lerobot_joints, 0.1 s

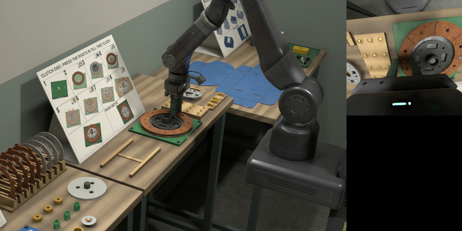R joints -1 42 100 -3 38 4, 495 -66 36, 0 -3 -100, 1 100 -3, 31. Torso joints 490. Base. Camera -200 1625 939, 34 -82 -45, -91 -42 7
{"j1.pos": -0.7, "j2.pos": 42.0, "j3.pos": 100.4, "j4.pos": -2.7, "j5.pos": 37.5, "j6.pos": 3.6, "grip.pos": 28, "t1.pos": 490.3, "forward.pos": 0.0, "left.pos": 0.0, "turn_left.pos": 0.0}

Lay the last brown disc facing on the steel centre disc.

{"j1.pos": -0.7, "j2.pos": 41.9, "j3.pos": 100.4, "j4.pos": -2.6, "j5.pos": 37.6, "j6.pos": 3.6, "grip.pos": 38, "t1.pos": 490.4, "forward.pos": 0.0, "left.pos": 0.0, "turn_left.pos": 0.0}
